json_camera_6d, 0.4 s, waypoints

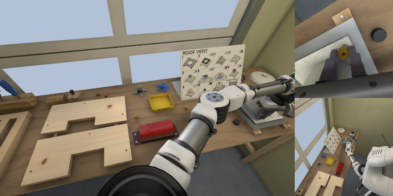R 568 92 638, 0 68 73, -100 -4 4, 21. Base. Camera 605, 0 -68 -73
{"arm": {"position": [0.568, 0.092, 0.638], "rotation": [-0.055, 0.730, -0.682, -0.998, -0.038, 0.040], "gripper": 0.021}, "base": [0.000, 0.000, 0.000]}

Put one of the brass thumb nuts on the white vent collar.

{"arm": {"position": [0.568, 0.098, 0.643], "rotation": [-0.055, 0.730, -0.682, -0.998, -0.038, 0.040], "gripper": 0.011}, "base": [0.000, 0.000, 0.000]}
